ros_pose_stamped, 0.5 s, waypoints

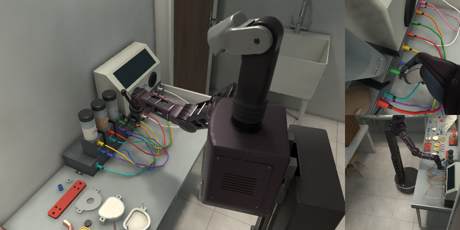R 547 -468 152, 60 37 -71, -18 -80 -58, 0, tips 10 40 103, 12 53 107, 6 38 53, -9 36 47, -18 35 42. Base. Camera 80 476 1012, 19 -76 -62, -97 -24 0
pose: {position: {x: 0.5470, y: -0.4680, z: 0.1520}, orientation: {x: -0.906, y: 0.182, z: -0.278, w: 0.262}}
gripper: {position: 0.0000}
thumb: {thumb_x: 0.0096, thumb_y: 0.0399, thumb_z: 0.1027}
index: {index_x: 0.0123, index_y: 0.0535, index_z: 0.1069}
middle: {middle_x: 0.0057, middle_y: 0.0375, middle_z: 0.0526}
ring: {ring_x: -0.0086, ring_y: 0.0358, ring_z: 0.0468}
little: {little_x: -0.0184, little_y: 0.0355, little_z: 0.0425}
base: {forward: 0.0000, left: 0.0000, turn_left: 0.000}

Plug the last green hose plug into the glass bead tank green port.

pose: {position: {x: 0.5580, y: -0.4657, z: 0.1560}, orientation: {x: -0.904, y: 0.174, z: -0.288, w: 0.265}}
gripper: {position: 0.0004}
thumb: {thumb_x: 0.0157, thumb_y: 0.0600, thumb_z: 0.0917}
index: {index_x: 0.0193, index_y: 0.0206, index_z: 0.0910}
middle: {middle_x: 0.0057, middle_y: 0.0375, middle_z: 0.0536}
ring: {ring_x: -0.0086, ring_y: 0.0358, ring_z: 0.0478}
little: {little_x: -0.0184, little_y: 0.0355, little_z: 0.0435}
